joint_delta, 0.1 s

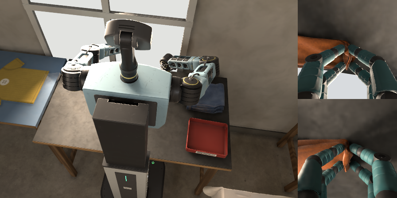R joints 70 28 -108 80 -106 58 18, 476 -126 777, 4 4 -100, -75 -66 -6, 8, tips 19 -12 132, 19 12 131, -19 12 131, -19 -14 132. L joints 64 10 -93 43 -100 64 132, 557 103 777, 0 -6 -100, -13 99 -6, 2, tips 19 7 132, 19 -11 132, -19 -10 132, -19 11 131. Torso joints 759. Base. Camera -549 -138 2048, 57 6 -82, 13 -99 2

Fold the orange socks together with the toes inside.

R497493500489504502495493t500507499i500495500m500495500r500507499 L498491499486500499495498t500498499i500502499m500506500r500496500 B500500500
